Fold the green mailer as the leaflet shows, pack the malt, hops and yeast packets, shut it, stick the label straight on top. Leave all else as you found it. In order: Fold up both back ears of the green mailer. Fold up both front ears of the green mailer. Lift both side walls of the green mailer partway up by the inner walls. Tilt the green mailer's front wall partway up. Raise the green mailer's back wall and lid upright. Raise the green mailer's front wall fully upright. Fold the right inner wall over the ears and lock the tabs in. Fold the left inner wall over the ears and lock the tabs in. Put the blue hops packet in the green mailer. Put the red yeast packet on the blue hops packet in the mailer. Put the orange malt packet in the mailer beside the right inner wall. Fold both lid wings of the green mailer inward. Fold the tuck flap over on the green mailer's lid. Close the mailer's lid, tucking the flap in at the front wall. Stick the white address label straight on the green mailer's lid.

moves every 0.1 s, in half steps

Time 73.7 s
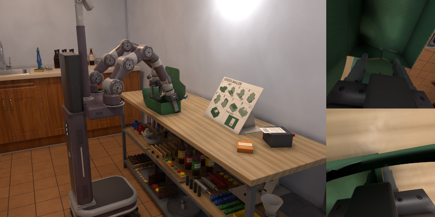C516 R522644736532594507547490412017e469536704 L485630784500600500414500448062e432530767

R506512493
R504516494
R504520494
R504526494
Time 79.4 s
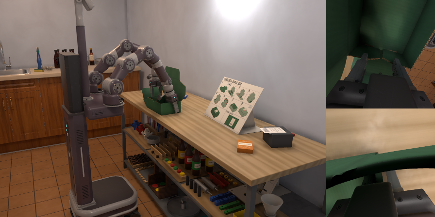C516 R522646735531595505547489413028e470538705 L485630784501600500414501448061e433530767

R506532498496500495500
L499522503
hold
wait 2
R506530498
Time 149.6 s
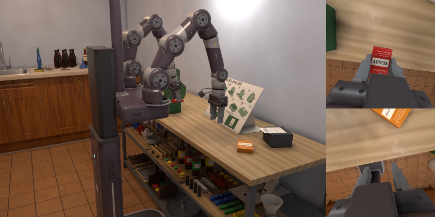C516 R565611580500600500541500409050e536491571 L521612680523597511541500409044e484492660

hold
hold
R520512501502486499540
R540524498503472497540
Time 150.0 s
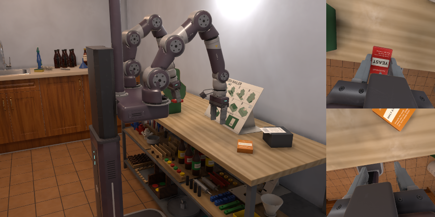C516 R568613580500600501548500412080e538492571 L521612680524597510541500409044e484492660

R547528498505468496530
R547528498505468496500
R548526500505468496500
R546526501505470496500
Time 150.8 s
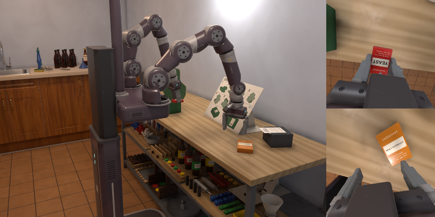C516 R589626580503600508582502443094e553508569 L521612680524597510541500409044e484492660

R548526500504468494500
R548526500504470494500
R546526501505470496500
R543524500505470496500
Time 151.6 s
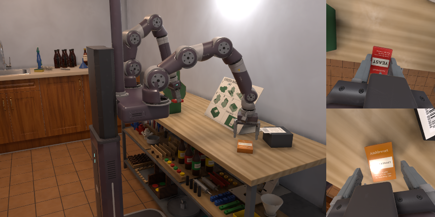C516 R603634580504599513596500472094e561520566 L521612680523597510541500409044e484492660

hold
hold
R500524500500498500500
R499548503
R498550501
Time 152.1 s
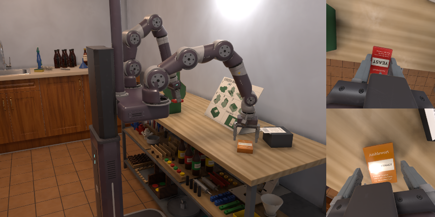C516 R603640581503599513596500473094e563525567 L521612680524597510541500409044e484492660

R498542501501498497500
R498532501
R497520499500500500500
R497508499
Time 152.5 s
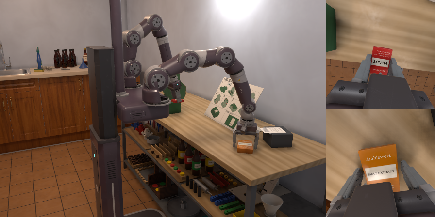C516 R603647581503599514596500474094e565531567 L521612680523597510541500409044e484492660

hold
hold
R498498501500500500495
hold
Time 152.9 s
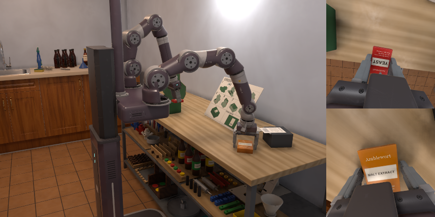C516 R603648581503599513596500474089e565532567 L521612680523597510541500409044e484492660

R497498499499500498495
hold
R498498501500500500495
hold
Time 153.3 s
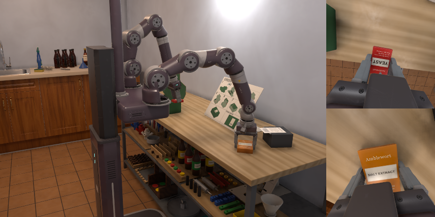C516 R603648581504599513596500474079e565531567 L521612680523597510541500409044e484492660

R499498498500500500495
R499498498
R498498501500500500495
R498498501
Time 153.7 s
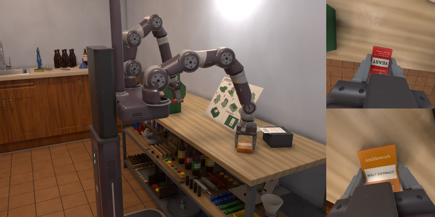C516 R603648581504599513596500474074e565531567 L521612680523597510541500409044e484492660

R497498499500500500495
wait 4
R498496501
hold
hold
hold
R497476499
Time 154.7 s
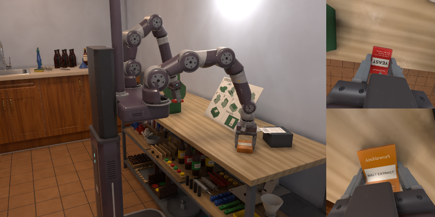C516 R603648581504599513596500474074e565531567 L521612680523597510541500409044e484492660

R497454499
R489434500500506500500
R478424500500512500500
R463434500500522500500
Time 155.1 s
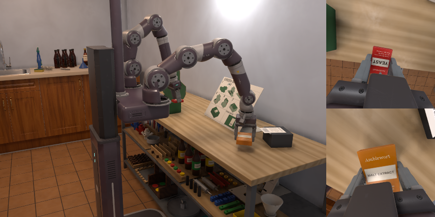C516 R601635581505599513595499469074e560519567 L521612680523597510541500409044e484492660

R448452500501532502500
R444462500499536503500
R444464500498536505500
R444466500498536505500
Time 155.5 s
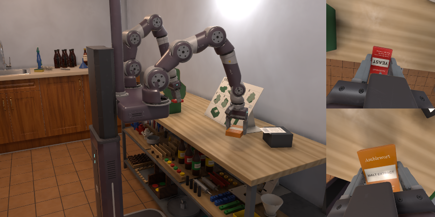C516 R590626581507599511584500445074e553507568 L521612680523597510541500409044e484492660

R444468500498536505500
R445466499498536505500
R445466499499536503500
R444466500498536501500
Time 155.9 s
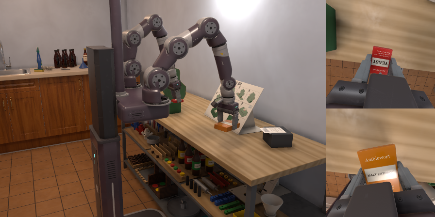C516 R578619580507599508565501424074e545498569 L521612680523597510541500409044e484492660

R444466500499536498500
R446466501500536496500
R450470499502532495500
R468482500501518497500
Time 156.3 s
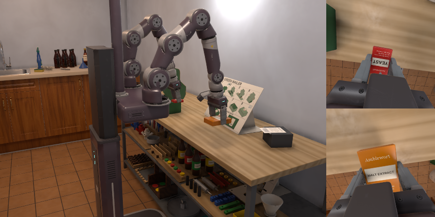C516 R567612581512599506545500411074e535490569 L521612680523597510541500409044e484492660

R487492499500506500500
hold
hold
hold
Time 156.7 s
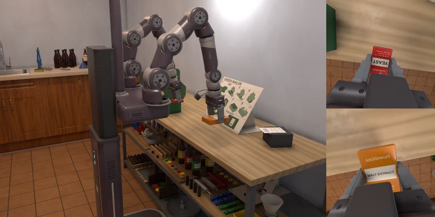C516 R565611581513599506541500409074e534489569 L521612680523597510541500409044e484492661

hold
B500502500
B500507500
B499515501
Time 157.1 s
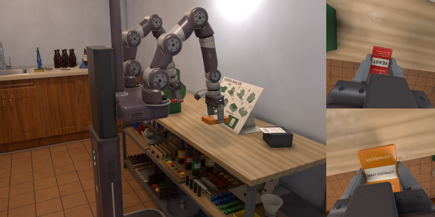C516 R564611581513599506541500409074e533489570 L520612681523597511541500409044e483492662

R497498503 B499524502
B499531502
B499538502
B498545502
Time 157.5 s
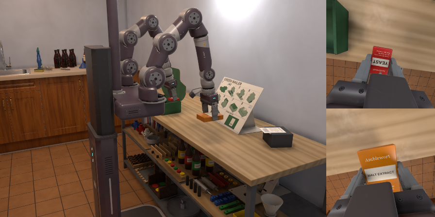C516 R559611594513599506541500409074e527489583 L514612693523597511541500409044e477492674

B498551502
B498555503
B498560503
B498564503
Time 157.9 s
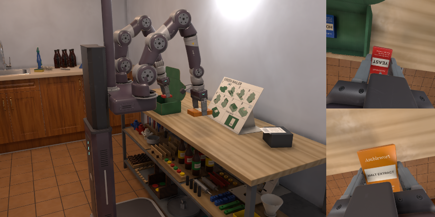C516 R548611617512599506542500409074e517489605 L502612716523597511542500409044e466492696

B498566504
B497568504
B497570504
B497568503
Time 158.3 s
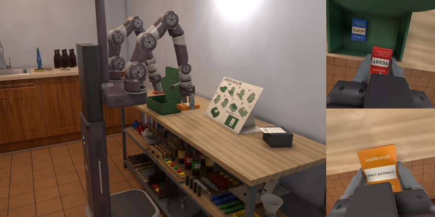C516 R534611645512599506543500410074e503489633 L487612744523597511543500410044e451492723

B498568503
B498566504
B498563504
B498560503
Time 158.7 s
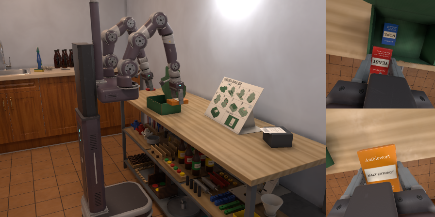C516 R521611673512599506544500410074e490489661 L473612771523597511544500410044e437492750

B498555503
B498549503
B498543502
B498537501
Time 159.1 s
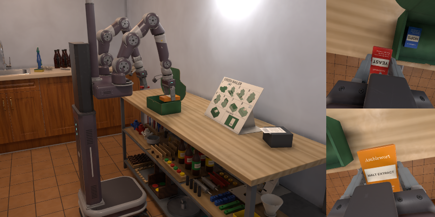C516 R510611694512599506545500411074e479489681 L461612791523597511545500411044e425492770

B499529501
B500522501
B500514501
B499507501
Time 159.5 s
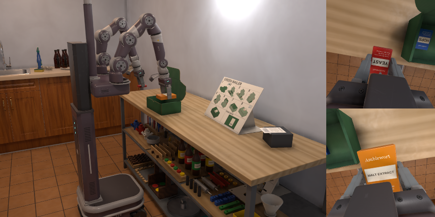C516 R505611704512599506545500411074e474489690 L456612801523597511545500411044e420492779

hold
hold
hold
hold
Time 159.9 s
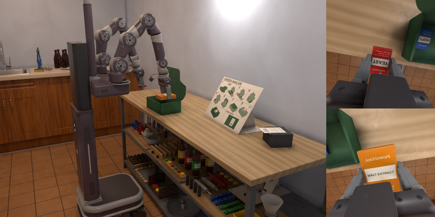C516 R505611703512599506545500411074e474489691 L456612800523597512545500411044e420492779

hold
hold
hold
hold
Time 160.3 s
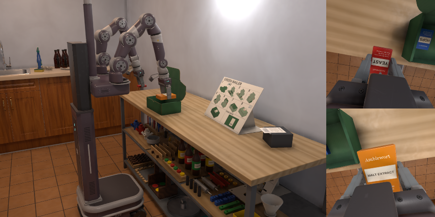C516 R505611704512599506545500411074e474489691 L456612801523597511545500411044e420492779

hold
hold
hold
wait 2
Le496504495
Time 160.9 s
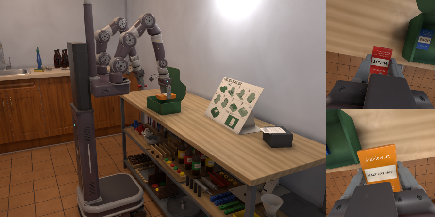C516 R505611703512599506545500411074e474489691 L456612801523597512545500411044e420492779

hold
Re499500498 Le491506493
hold
hold
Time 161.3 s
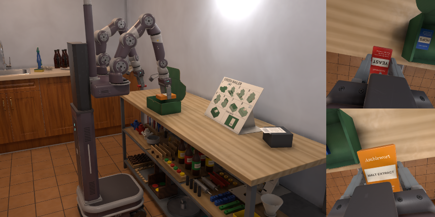C516 R505611703512599506545500411074e474489691 L456612801523597511545500411044e418493778

L525504477494500511500e533504497
L551510455488500522500
L563514444493500525500
L570514439498500516500
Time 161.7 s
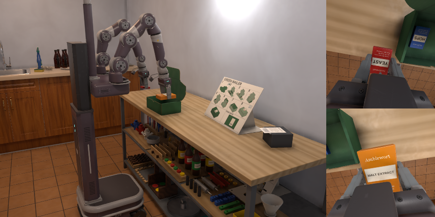C516 R505611704512599506545500411074e474489691 L465614793510599507545502411044e428495776

L570514434502500504500
L568514433503500497500
L569514432504500490500
L572514433504500483500
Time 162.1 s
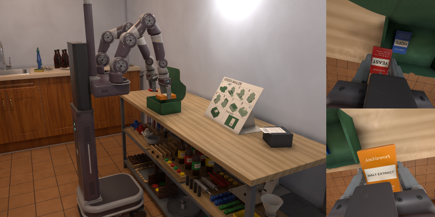C516 R505611703512599506545500411074e474489691 L480617779510599510545505411044e438501767

L571522441502500480500
L566534449501500480500
L547548468498500486500
L527560491499500492500
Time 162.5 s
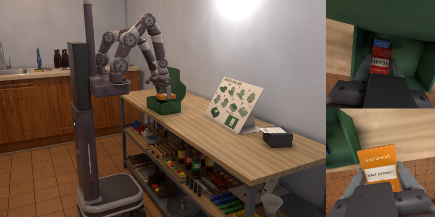C516 R505611703512599506545500411074e474489691 L494624769521597512546501411044e444511761

L510562502
L501558502
L498550501
L497542499
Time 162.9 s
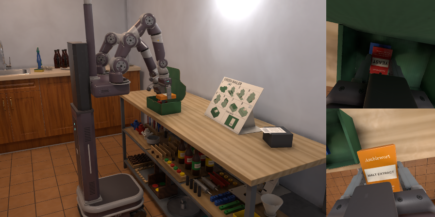C516 R505611703512599506545500411074e474489691 L496638769523597512546500411044e448522761

L497530499
L497520499
L496510500
hold
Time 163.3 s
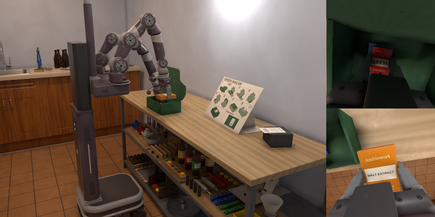C516 R505611703512599506545500411074e474489691 L496643769523597512546500411044e449527761

hold
L498498501
hold
hold
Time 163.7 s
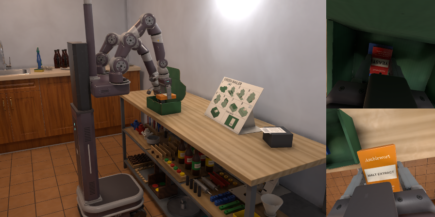C516 R505611703512599506545500411074e474489691 L496643769523597512546500411044e449526761

hold
L497498499500500500514
R505500502
R512502504
R517504504
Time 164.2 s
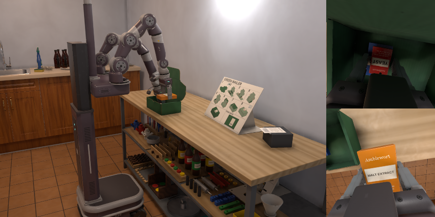C516 R506612704512599506545500411074e475490691 L496643769523597512546500411058e449526761

R518504506 L498494501
R515504505 L492470497
R515502505 L485444495
R515502505 L482426492
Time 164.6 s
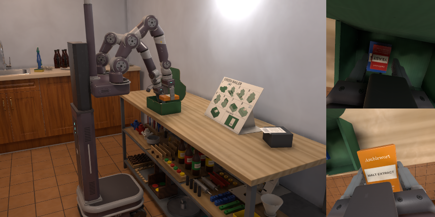C516 R510613705512599506545500411074e478492692 L495637769523597512546500411058e447520761

R515504505 L478418494
R515504505 L465422510499500507500
R518502506 L451436527496500517500
R516504507 L437458546493500520500
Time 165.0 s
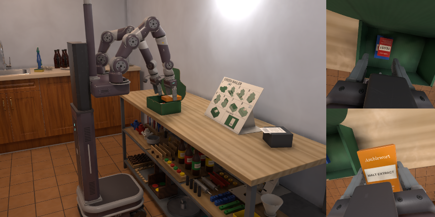C516 R514614706512599506545500411074e480494692 L488620771518598511546501411058e441505762

R516504507499498498500 L428476560491500521500
R515502505 L423484566492500516500
R515502505 L423484566494500511500
R514502503 L423482566495500509500
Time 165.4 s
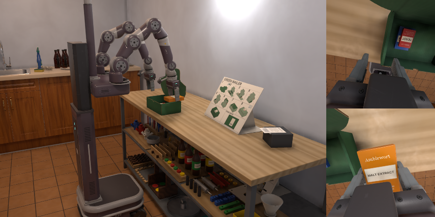C516 R518616707512599506546500411074e483496693 L472616784507600504545500411058e435498772

R514504503 L423482566497500508500
R515504505 L423484566495500509500
R514502512 L430486561496500510500
R492504542 L453490539
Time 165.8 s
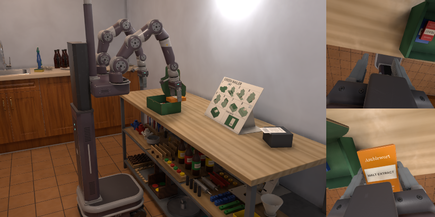C516 R522617709513599506546500411074e485498694 L457612798502600500545499411058e426494781

R467504577
R456502594
R455502596
R455504594
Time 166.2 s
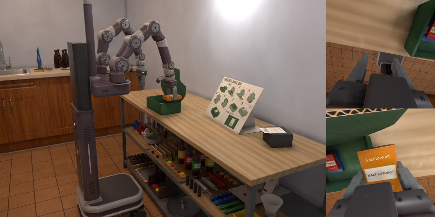C516 R514618728513599506546499411074e480499707 L455612800501600500545500411058e425494782

R458508591
R465522582
R475538566
R491558541
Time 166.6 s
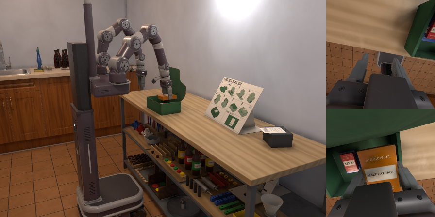C516 R507624746513599506546499411074e476505719 L455612800501600500545500411058e425494782

R503572518
R506570504
R503562497
R500554496
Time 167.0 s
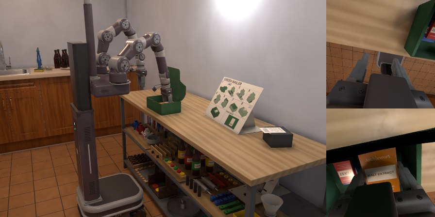C516 R508639749512599506546500411074e481518725 L455612800500600500545500411058e425494782

R499546498
R497532499
R499518498
R498508496
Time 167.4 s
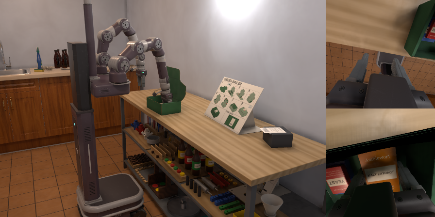C516 R508647749512599507546500411074e483525727 L455612800501600500545500411058e425494782

hold
hold
hold
hold
